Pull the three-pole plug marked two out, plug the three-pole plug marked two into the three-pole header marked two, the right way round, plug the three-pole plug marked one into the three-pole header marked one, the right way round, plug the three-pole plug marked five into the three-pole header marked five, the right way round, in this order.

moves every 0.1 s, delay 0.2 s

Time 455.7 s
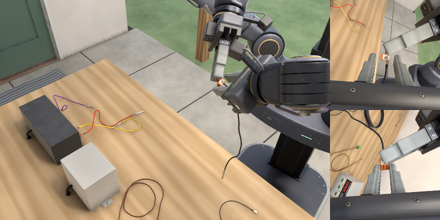C544 R526605385479555419509419443015e519598504 L529608384464560571566462565029e618596375

R498502501500503499500 L514487485
R495505501499505496500 L519487485
R491510502499507493500 L523494493
R487513503499509491500 L526502504
R485516504500512490500 L530509512
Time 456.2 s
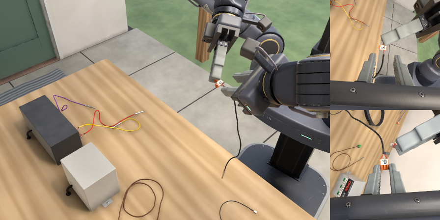C544 R525606385477555420505418443015e519597505 L534603378463560571566462565029e618597374

R484518504500514488500 L534513515
R484519504500515487500e499502500 L535514516
R484520504499515487500 L531512514
R484522504499515487500 L522509510
R485521505499515487500 L512505506
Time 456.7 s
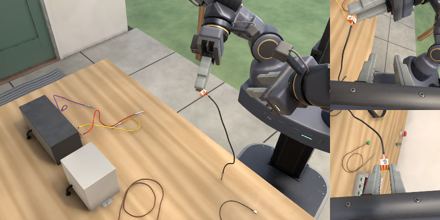C544 R517615387472559425476420446015e519598507 L549608383463559571566462565029e642584372

R486521505500515487500 L506502503
R488522505500515487500
R489522505499515487500
R490522506499515487500
R491522506500514487500
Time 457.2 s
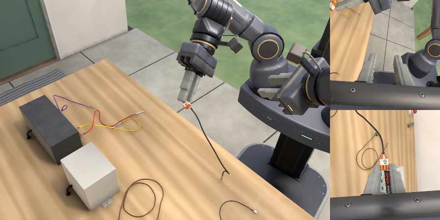C544 R509627389467566432445428457015e519598506 L555610386463560571566462565029e649581374

R492522506500514487500
R492522506499515487500
R493522507499515487500e495506497
R494522507500515487500e494507497
R494523508500515487500e495507497
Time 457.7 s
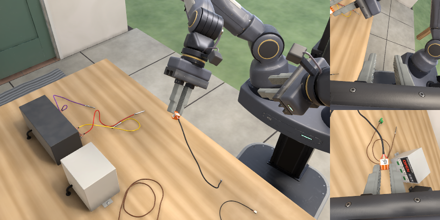C544 R503639392467573440421444476015e518599506 L555610386463560572566462565029e649581374

R495522508499515487500e496506498
R496522508499515487500
R496522509499515487500
R496522509500514487500
R497522510500515487500
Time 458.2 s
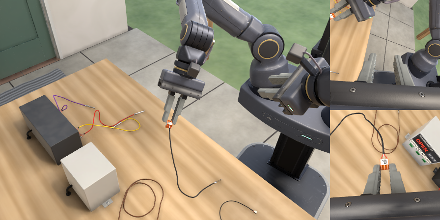C544 R500651396470580448406465501015e516602505 L555610386463560572566462565029e649581374

R498522510499515487500
R498521510499515488500
R498522511499515487500
R499523512499515489500e496509504
R500524514499516491500e497507504
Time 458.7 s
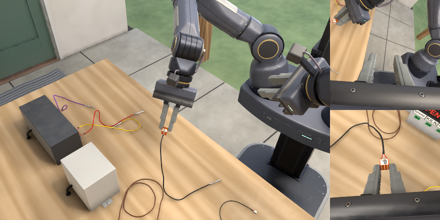C544 R498663400476585454405487527015e514606506 L555610386463560571566462565029e649581374

R503523515500517495500e501499502
R504524517500519498500e503494500
R506524518500519500500e504492498
R506523518500518500500e503494497
R510520519500514500500e503496499
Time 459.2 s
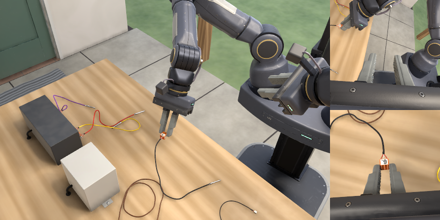C544 R498674407476588459414500551015e514607508 L555610386463560571566462565029e649581374

R513514520500509500500e504496504
R517509521e506494509
R519507521501500500500e507494511
R519505519
R517504517500498500500
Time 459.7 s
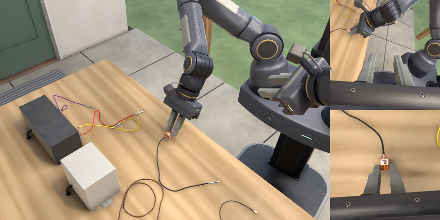C544 R503685417466588466429500571015e517603510 L555610386464560572566462565029e649581374

R512504512
R508505507
R504505503
R502504501
R501502500
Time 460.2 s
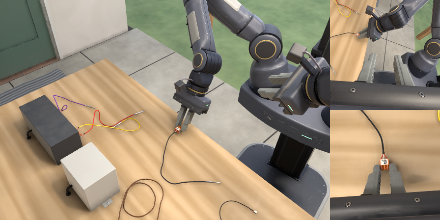C544 R510688425467588466428500569015e520601514 L555610386464560572566462565029e649581374

hold
hold
hold
hold
hold
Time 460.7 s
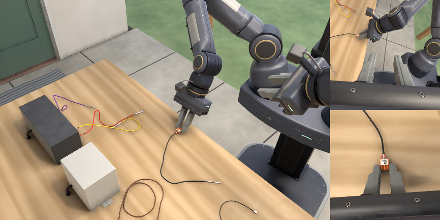C544 R511689425467588466428500569015e519602514 L555610386463560572566462565029e649581374

hold
R501499501500500500520
hold
hold
hold
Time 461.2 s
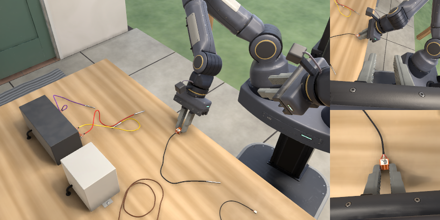C544 R511689425467588466428500569015e519602514 L555610386463560572566462565029e649581374

hold
hold
hold
hold
hold
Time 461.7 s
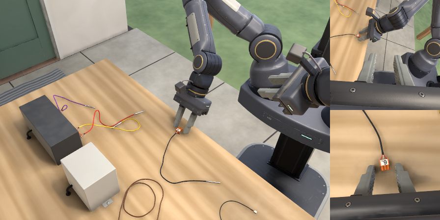C544 R511689425467588466428500569035e519601514 L555610386463560572566462565029e649581374

R503494502
R505488505
R509477509e518481511
R512469513e527474515
R514464514e535470518
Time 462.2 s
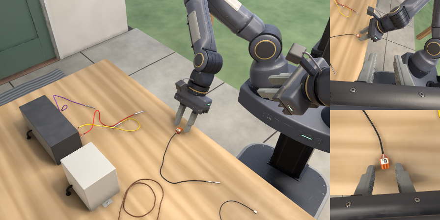C544 R511688425467588466428500569035e521599515 L555610386464560572566462565029e649581374

R515464514e538473518
R513467513e533482518
R511471512
R507482507
R504491504
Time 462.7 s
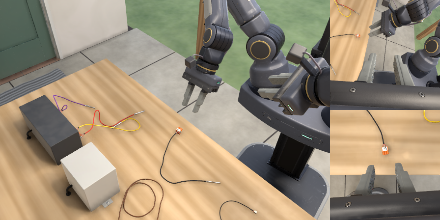C544 R518670432467588466428500569035e539586524 L555610386464560572566462565029e649581374

R502497501
hold
hold
hold
hold
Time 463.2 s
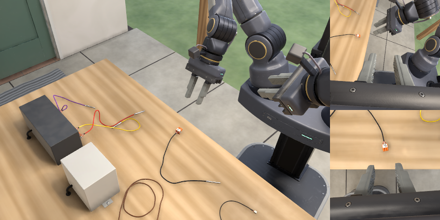C544 R520665434467588466428500569035e541586528 L555610386463560572566462565029e649581374

hold
hold
hold
hold
hold
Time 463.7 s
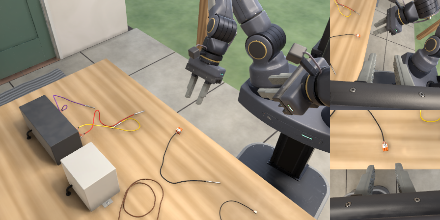C544 R520665434467588466428500569035e541586528 L555610386463560572566462565029e649581374

done
